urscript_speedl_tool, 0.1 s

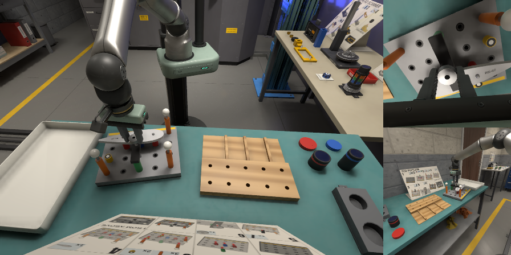R -180 417 380, 1 100 6, -99 0 16, 30. Base. Camera 538, -1 70 71, 100 1 0

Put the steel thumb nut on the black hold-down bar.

speedl(in_tool([0.004, -0.003, 0.026, 0.00, 0.00, 0.00]), a=5)
rq_move(208)
set_base([0.000, 0.000, 0.00])
